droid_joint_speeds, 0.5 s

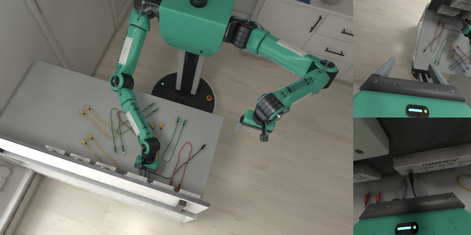R joints 58 5 -63 59 22 -64 52, 821 -11 70, 63 1 -78, 1 -100 0, 27. L joints 120 60 -97 98 104 -103 39, 568 378 450, 9 0 -100, 0 -100 0, 94. Torso joints 721. Base. Camera 1030 149 1468, -39 -7 -92, -30 95 6

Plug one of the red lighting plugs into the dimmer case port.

[-0.16, 0.32, -0.02, 0.85, -0.02, -0.41, 0.22, 0.72, -0.31, -0.18, -0.08, 0.13, -0.40, 0.57, 0.29, 0.33, 0.001, -0.001, 0.000, 0.000]
